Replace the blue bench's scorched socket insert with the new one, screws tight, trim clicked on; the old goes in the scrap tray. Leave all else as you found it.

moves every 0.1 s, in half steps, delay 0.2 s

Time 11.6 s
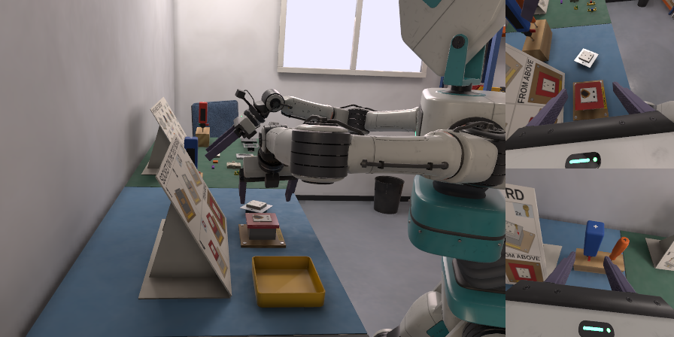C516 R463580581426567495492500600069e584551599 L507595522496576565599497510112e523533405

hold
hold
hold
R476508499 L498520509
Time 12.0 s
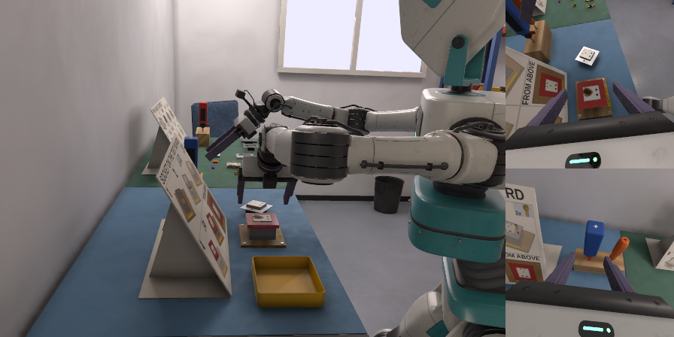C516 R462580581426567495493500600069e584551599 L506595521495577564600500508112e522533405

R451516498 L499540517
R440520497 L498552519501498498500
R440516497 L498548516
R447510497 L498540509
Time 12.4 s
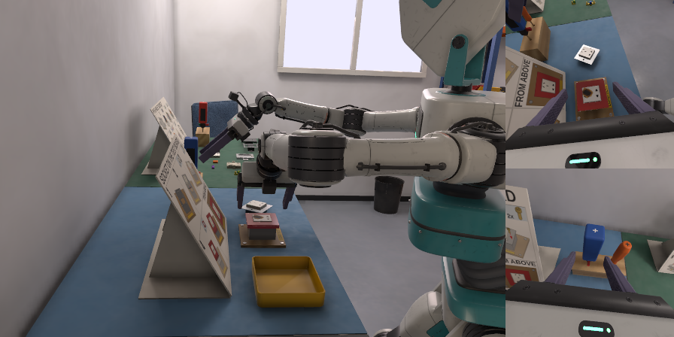C516 R454583581426567494492500600069e578551592 L506602524495577564600499509112e521536408

R455506496500500500460 L500530503502500501460
R476502499500500500460 L500520500500500503460
R491502498500502500460 L500508500500500500460
hold
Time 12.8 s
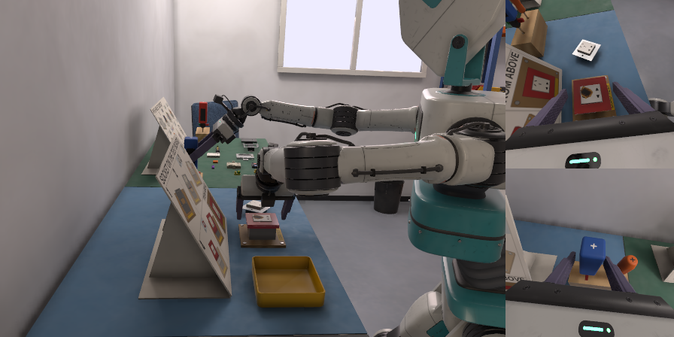C516 R445585580426567494492500600069e569547582 L506609525494576564600500509112e521540410

R500500500500500500460 L500500500500500500460
R500500500500500500490 L498500499500500500460
R500500500500500500490 L498500499499500502490
R500500500502500501490 L498500499499500502490
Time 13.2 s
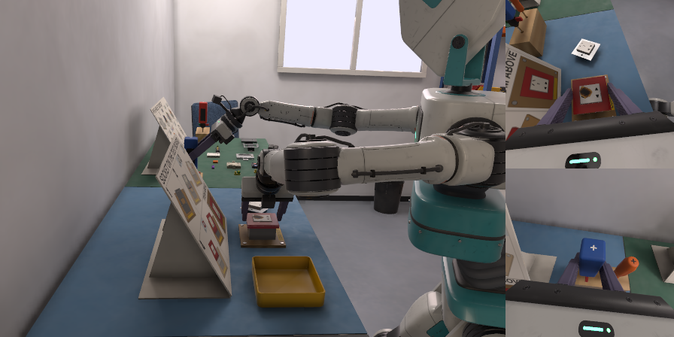C516 R445585580426567494493500600042e569547581 L506609526495576564600499509085e521540410

L498500499500500500490
hold
hold
R499500502500500500500
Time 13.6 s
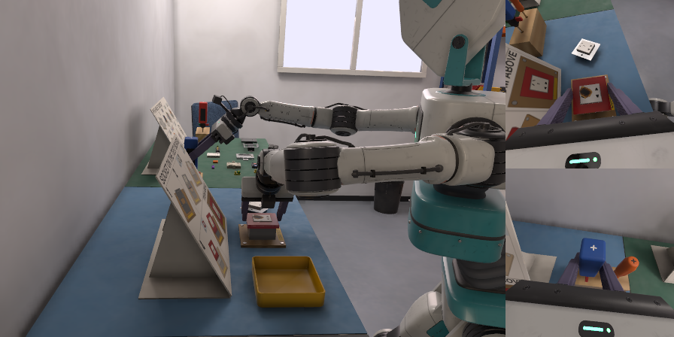C516 R445585580426567495493500600042e569548582 L506609526495576564600499509085e521540410

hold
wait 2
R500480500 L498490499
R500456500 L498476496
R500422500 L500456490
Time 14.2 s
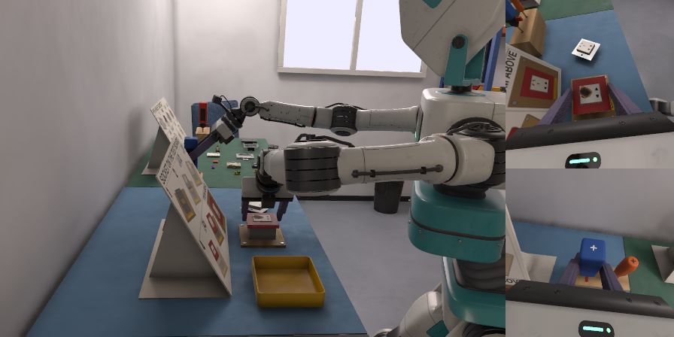C516 R445585581426567494493500600042e569547582 L506609526495576564600499509085e521540410

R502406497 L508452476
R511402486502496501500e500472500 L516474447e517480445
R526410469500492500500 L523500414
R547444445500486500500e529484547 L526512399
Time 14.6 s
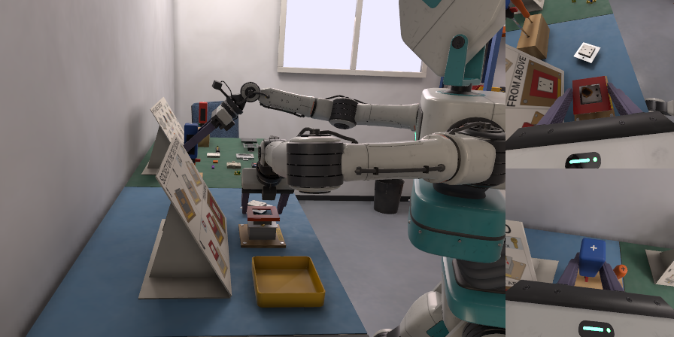C516 R445569580426567495492500600042e568540581 L507601522494576564600500509086e523536403

R564480423499480502500e543506563 L528518401
R574508416498476499500 L523536420500500500500
R575510414498476499500 L518556441
R575506411498476499500 L510564467
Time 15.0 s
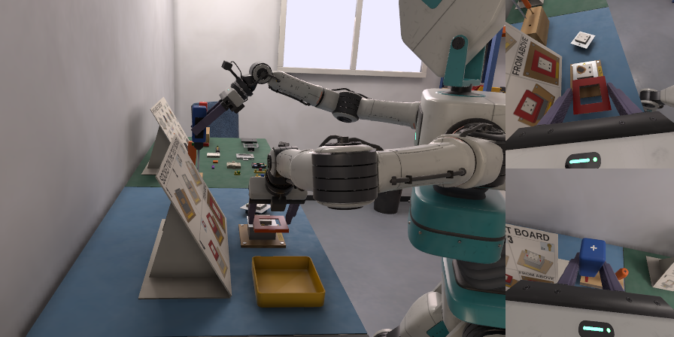C516 R456559567427567486481499598042e576540592 L512604501494576565600500509085e533538384

R575506411498476499500 L503562490
R577506413498476499500 L500548500
R577508413500476497500 L500530500500500500519
R577506413500476497500 L500514500
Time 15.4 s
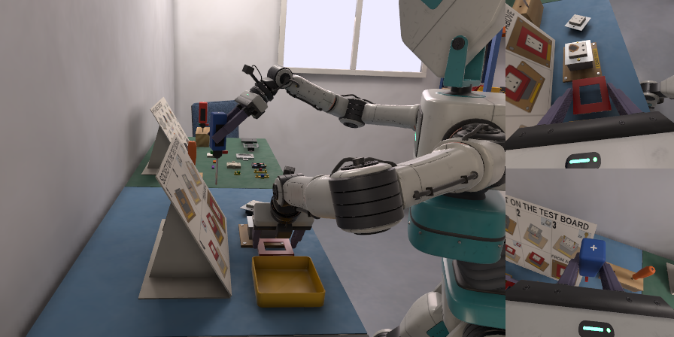C516 R472561548430567474465499594042e582545598 L514617495494576565600500509085e535543382

R575506411498476499500
R577506413498476499500 L500502500
R575508414498476499500
R571510421498478499500
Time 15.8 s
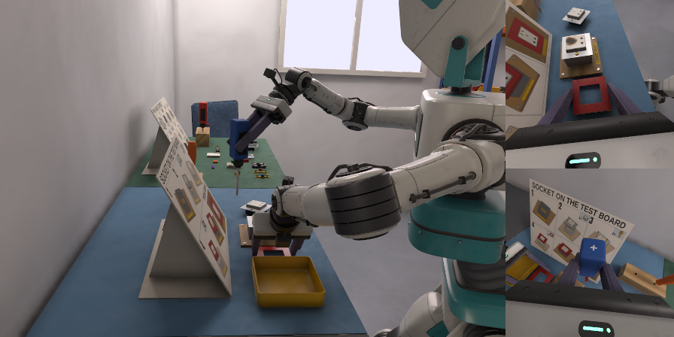C516 R489562530436567463449500586042e584547600 L514620495494576565600500509104e534544382

R561516430500480500500
R537528458500488500500
R515536484
R504526498498498499500
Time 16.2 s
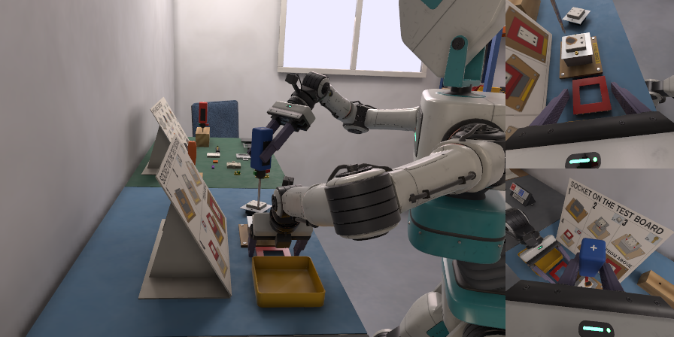C516 R503565514443567454437499577042e584550599 L514620495494576565600500509104e534544382

hold
R500498500
hold
hold
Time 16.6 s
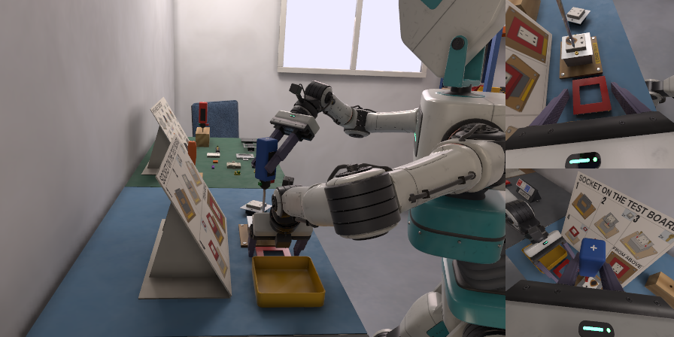C516 R504570513444568452436500577042e585552600 L514620495494576565600500509104e534544382

hold
L500474500e500484500
R500500500501500498500 L500450500
L501440506503490502500
L502442511508480503486
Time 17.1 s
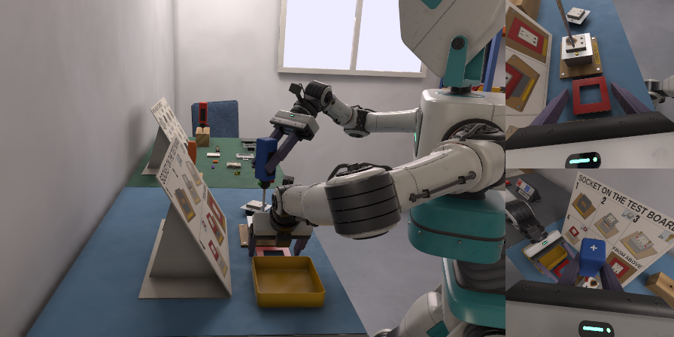C516 R504570513444568453436500577042e585552600 L514616495494576565600500509104e535541382

L499442517510474503500
L501448518512470504500
L501448518514468505500
L501446518514468505500
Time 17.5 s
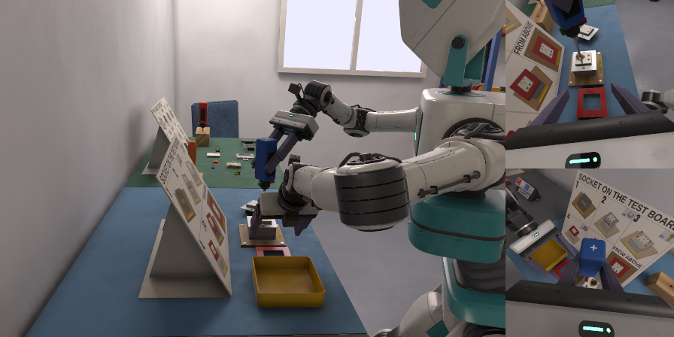C516 R504570513444568453436500577042e585552599 L514604498482572567597501524098e536540380

L501446518514468505500e489508514
L501448518514468505500e482504524
L498452519514468505500
L490456523512468504500
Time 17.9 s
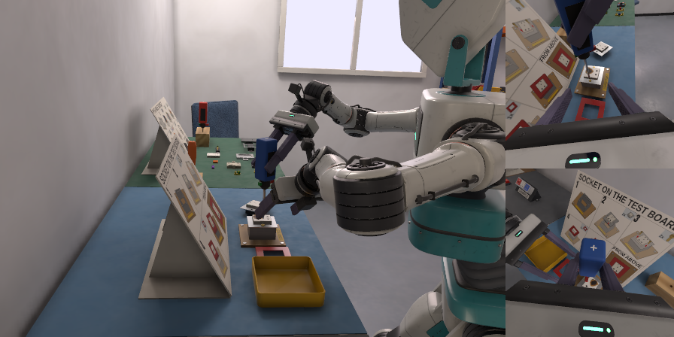C516 R504570513444568453436500577042e585552599 L514593501463564567588502547090e534541382

L481464535510478503500
L469474547506488502500
L461486548
L462494544
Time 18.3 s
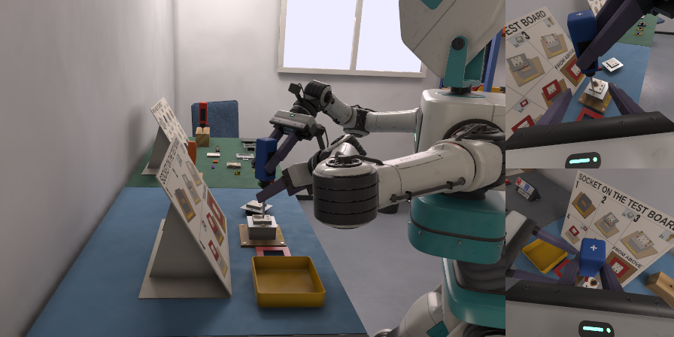C516 R504570513444568453436500577042e584552599 L511584508449558563578500563090e527543394

L470500523e492496517
L479500501e501492498
L484500488
L485500486
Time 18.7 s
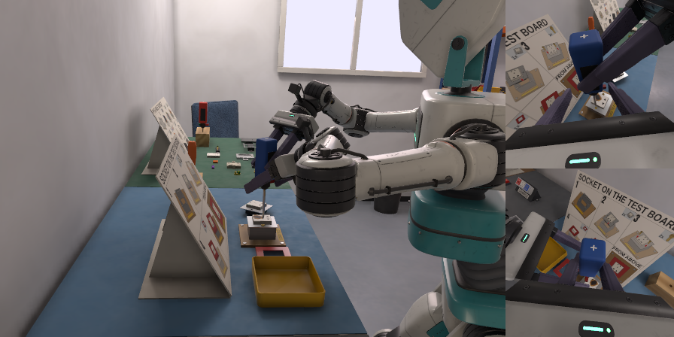C516 R503570513444568453436500577042e585552599 L504583515448558563577500564090e525542398

L487500490
hold
hold
L520500497
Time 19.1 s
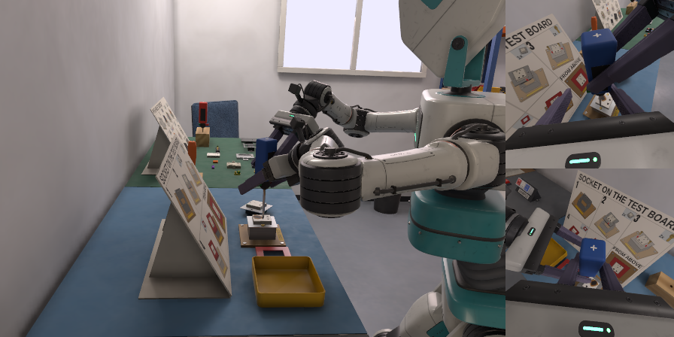C516 R503570513444568453436500577042e585552599 L501583513448557563577500564090e526542396

L539500492
R502500501 L546502470
R502502501 L540506450498504499482
R501504498 L526510462492516497500e527482448
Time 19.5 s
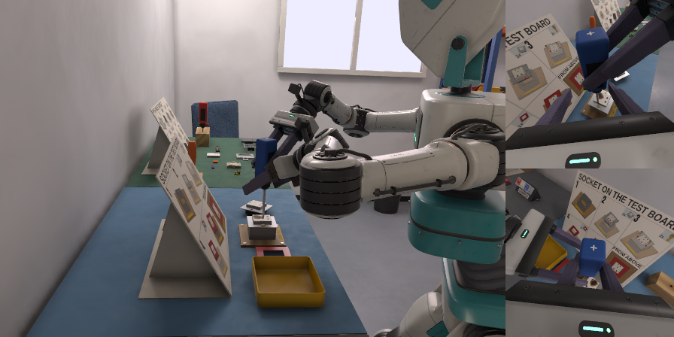C516 R504570513444568453436500577042e585552599 L506583512448557563577500564090e527543394

R501506498 L511512486488528496500
R500506500 L500512497486532495500
R500506500 L497514498486534495500
R500508500 L494512498486534495500
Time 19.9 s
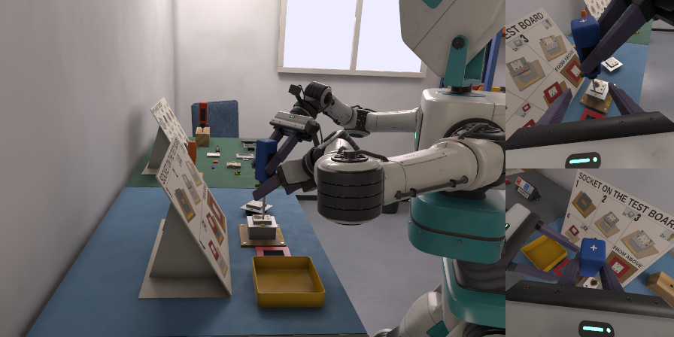C516 R504571513444568453436500577042e585553600 L511585505458562566585502552086e532539385

R502514501 L491512498486534495500
R500516500 L491514498486532495500
R498514499 L491512498486532495500
R497514498 L492512497486530495500
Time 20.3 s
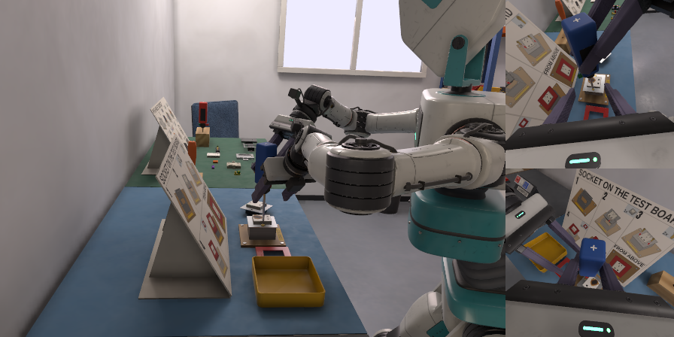C516 R504574513444568453436500577042e586554600 L509588505478570567596502529072e532535385

R497518498 L494510498491526496500e489494517
R497520498 L497508500495516496500
hold
L498502499
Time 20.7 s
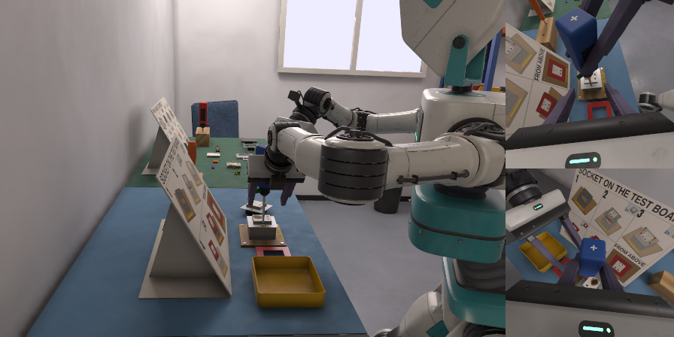C516 R503575513444568453436500577042e585554599 L508590504494576565600500509072e530533388

hold
hold
hold
hold
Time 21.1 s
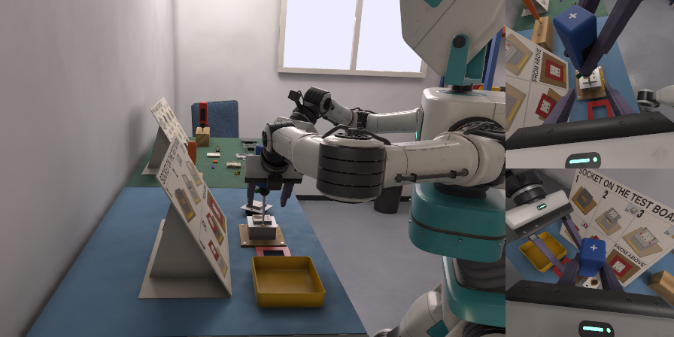C516 R504574513444568453436500577042e585554599 L508590504495576564600500508072e530533388

hold
hold
hold
L497502500
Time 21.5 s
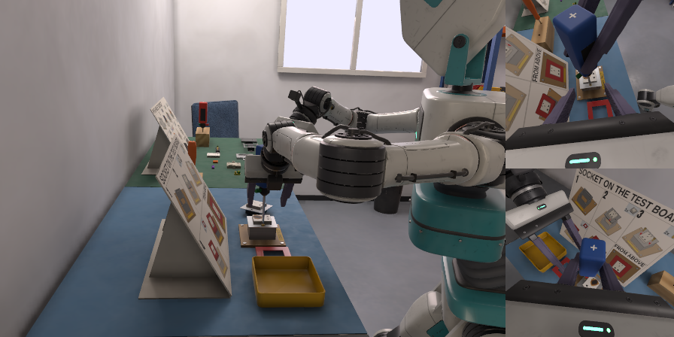C516 R504574513444568453436500577042e585554599 L508590504495576564600500508072e530533388

hold
hold
hold
hold
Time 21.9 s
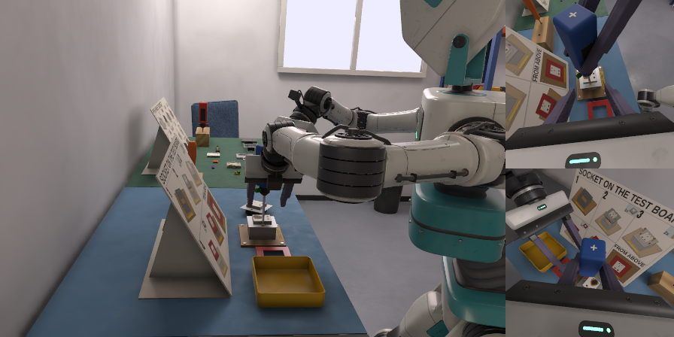C516 R504574513444568453436500577042e585554599 L508590504495576564600500508072e530533388

hold
hold
hold
hold
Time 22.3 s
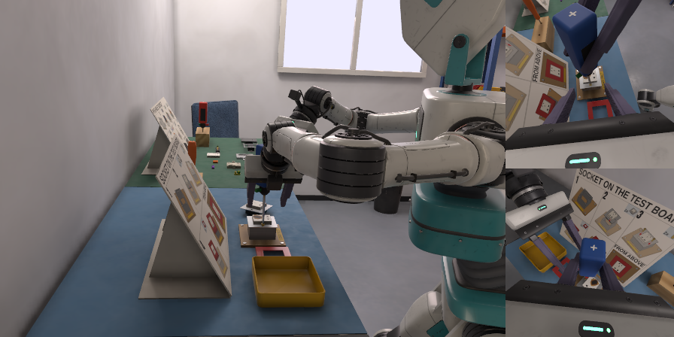C516 R504574513444568453436500577042e585554599 L508590504495576564600500508072e530533388

hold
hold
hold
hold
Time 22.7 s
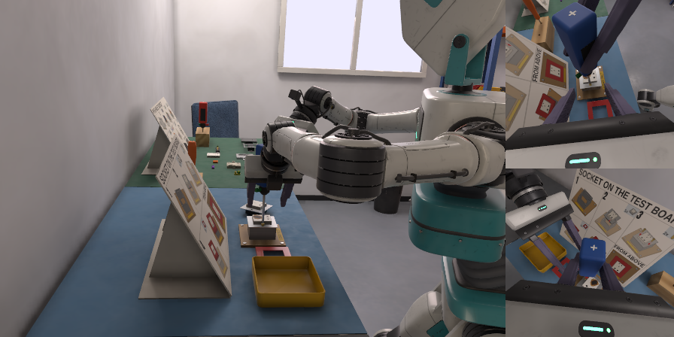C516 R503574513444568453436500577042e585554599 L508590504495576564600500508072e530533388

hold
hold
hold
hold
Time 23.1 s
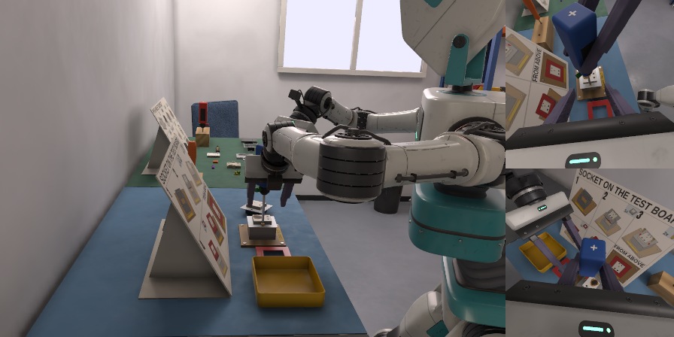C516 R503574513444568453436500577042e585554599 L508590504495576564600500508072e530533388

hold
hold
hold
hold
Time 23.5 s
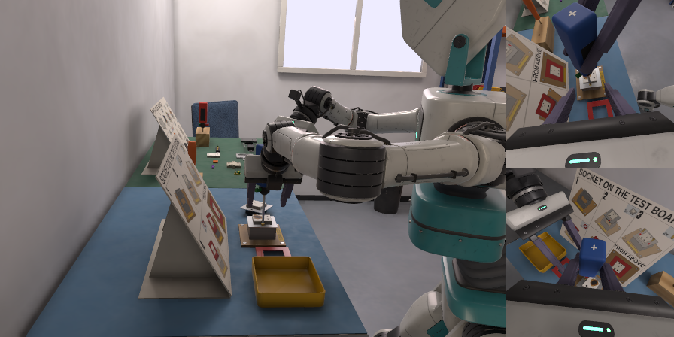C516 R503574513444568453436500577042e585554599 L508590504495576564600500508072e530533388

hold
hold
R497506498
R496486502
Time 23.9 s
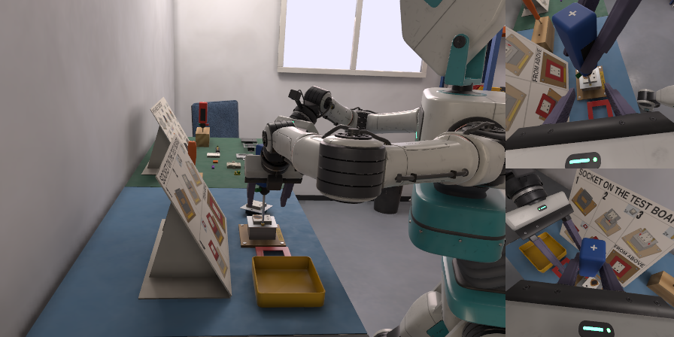C516 R503574513444568453436500577042e585554599 L508590504495576564600500508072e530533388

R496472522
R499466547 L500498500
R499482567500500503500
R498500572
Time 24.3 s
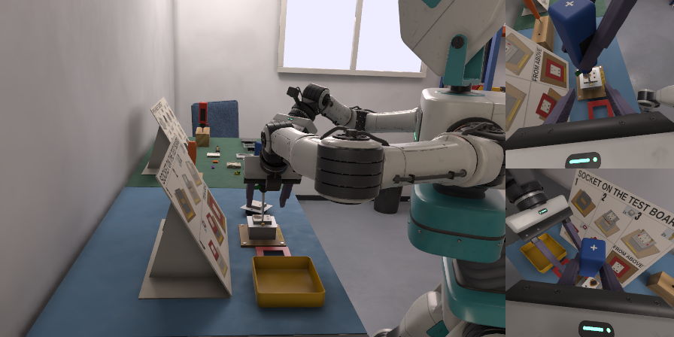C516 R503570516444568453436500577042e587552601 L508590504495576564600500508072e530533388

R498518549
R498526519
R499526502
R500520500
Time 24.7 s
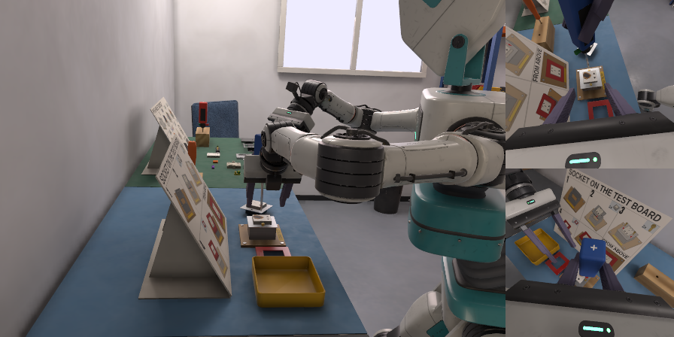C516 R502572528444568453436500577042e593553606 L508590504495576564600500508072e530533388

R500516497
R497518498
R497518498
hold
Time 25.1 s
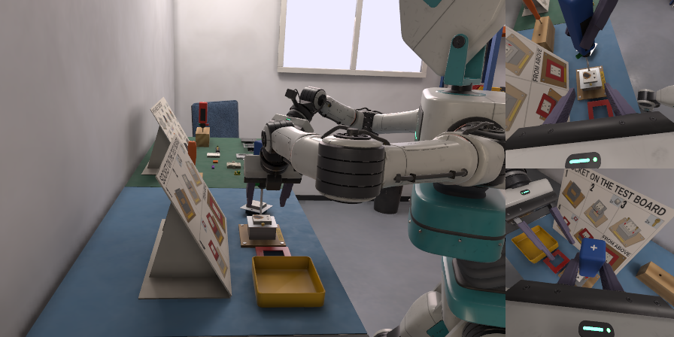C516 R502575528443568453436500577042e594554606 L508590504495576564600500508072e530533388

hold
hold
hold
hold
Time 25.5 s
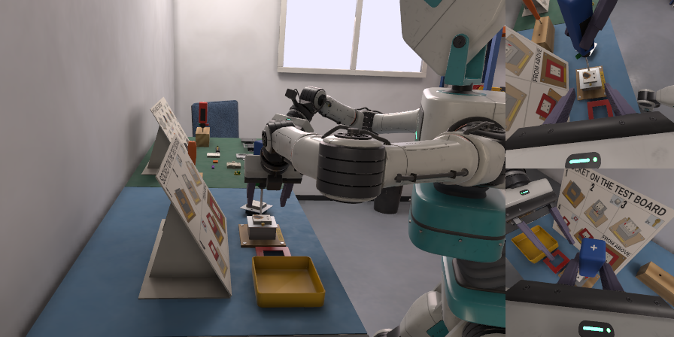C516 R502575528444568453436500577042e594554605 L508590504495576564600500508072e530533388

hold
hold
hold
hold
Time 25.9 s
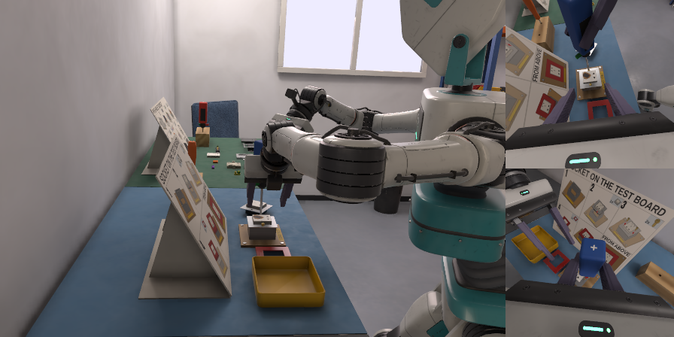C516 R502575528443568453436499577042e593554606 L508590504495576564600500508072e530533388

hold
hold
hold
hold
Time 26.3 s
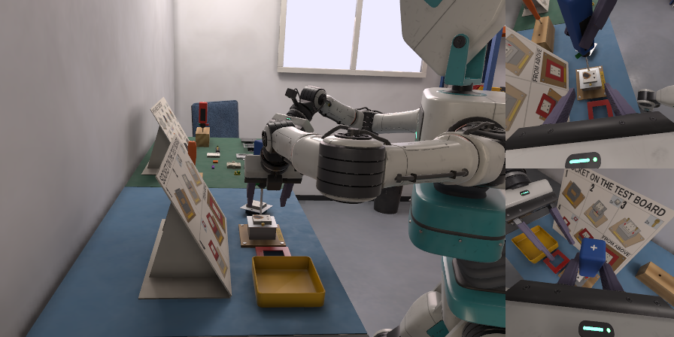C516 R502574528443568453436499577042e593554606 L508590504495576564600500508072e530533388

hold
hold
hold
hold
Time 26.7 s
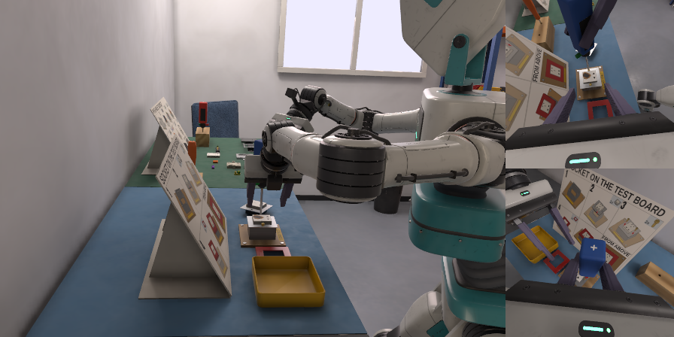C516 R502574528443568453436499577042e593554606 L508590504495576564600500508072e530533388

hold
hold
R497524498
hold
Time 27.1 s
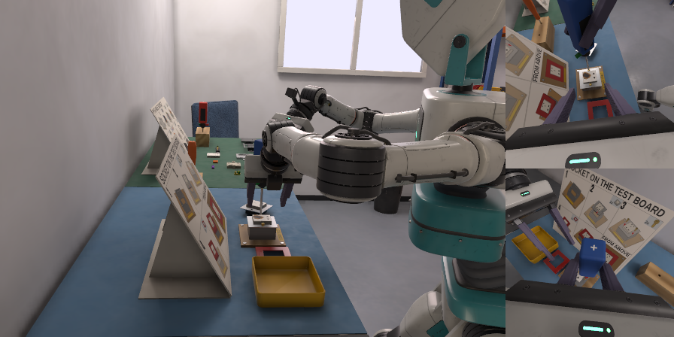C516 R502574528443568453436499577042e593554606 L508590504495576564600500508072e530533388

hold
hold
hold
hold
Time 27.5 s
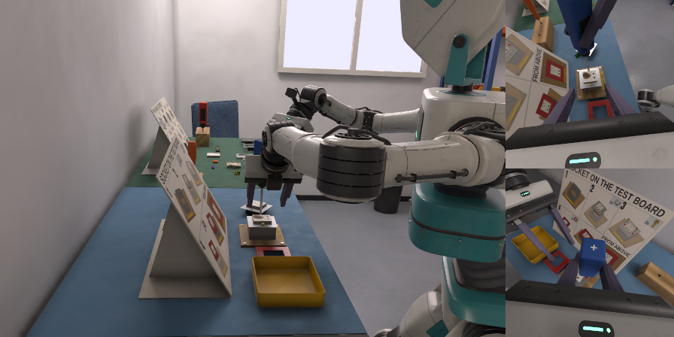C516 R502574528443568453436499577042e593554605 L508590504495576564600500508072e530533388

hold
hold
hold
hold
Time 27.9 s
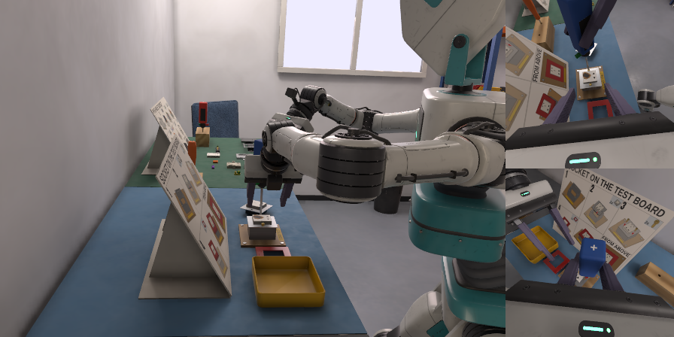C516 R502574528443568453436499577042e593554605 L508590504495576564600500508072e530533388

hold
hold
hold
hold
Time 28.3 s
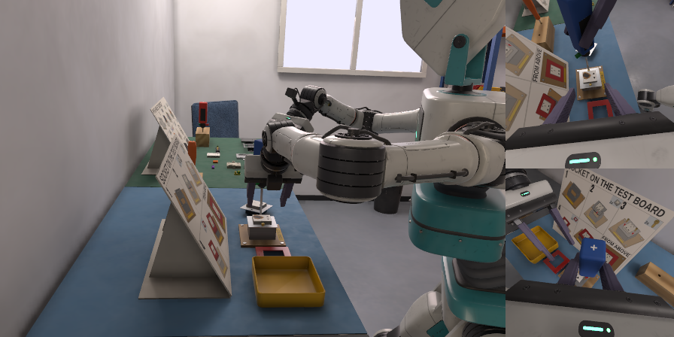C516 R502574528443568453436499577042e593554605 L508590504495576564600500508072e530533388

hold
hold
hold
hold
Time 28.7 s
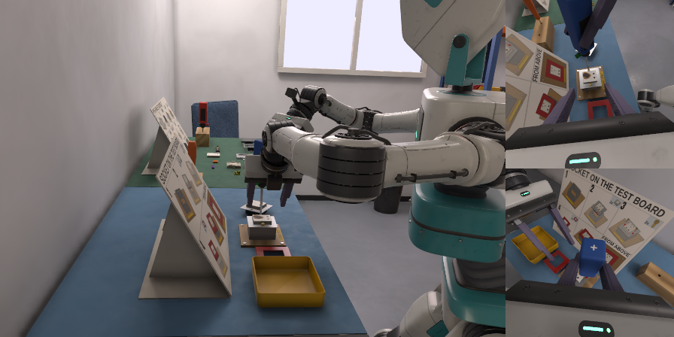C516 R502574528443568453436499577042e593554605 L508590504495576564600500508072e530533388

hold
hold
hold
hold
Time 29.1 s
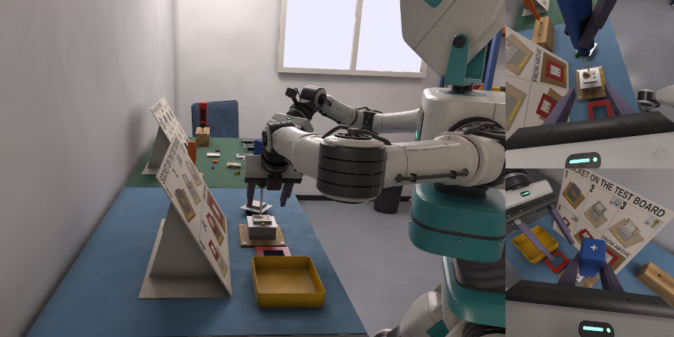C516 R502574528443568453436499577042e593554605 L508590504495576564600500508072e530533388

hold
hold
hold
R498520499
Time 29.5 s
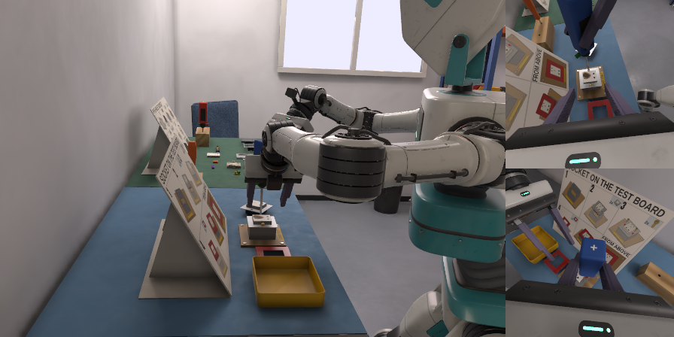C516 R502574528443568453436499577042e593554605 L508590504495576564600500508072e530533388

R498500499
R500474503
R498438519498504499500
R498420542500510500500
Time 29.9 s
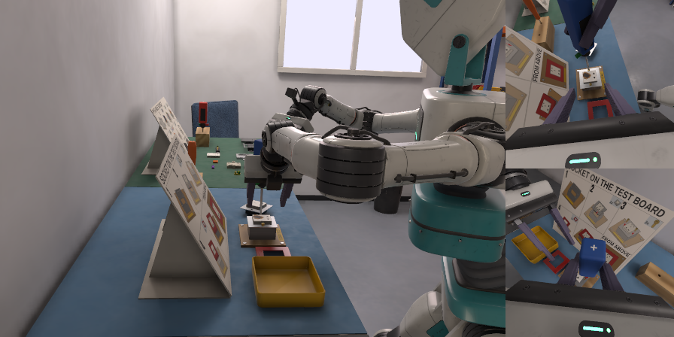C516 R502574528444568453436500577042e593553606 L508590504495576564600500508072e530534388

R494444574500516500500
R491474601499520502500 L500502503
R488488614499522502500 L499510517
R490488616500524500500 L499518532
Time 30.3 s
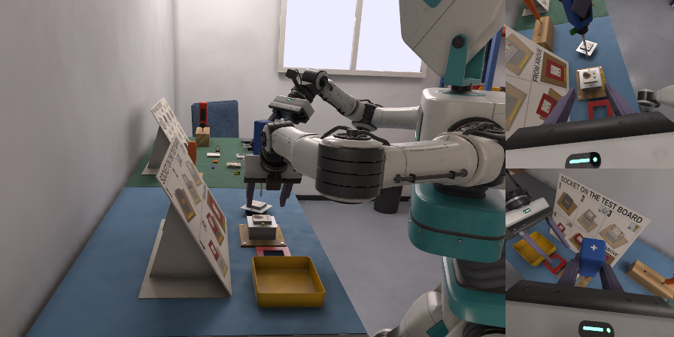C516 R501561540440568458443500582042e597548609 L508590504495576564600500508072e530533388

R488488614500524500500 L497524540
R488488614502524501500 L496526545
R490490616502524501500 L497526550
R491488611500522500500 L497524550
